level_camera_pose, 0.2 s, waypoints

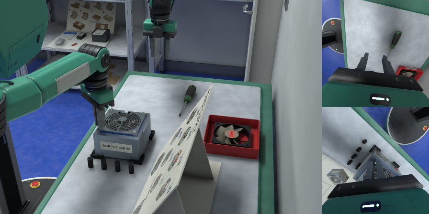R -184 668 1025, 1 100 0, -61 1 79, 8. L -5 596 1366, 0 100 0, 98 0 -22, 42. Base. Camera 795, 0 52 86, 100 0 0
R454667506501600500439501579008 L499649591500600500598500478042 B500500500

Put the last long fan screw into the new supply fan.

R454668506501600500439501579000
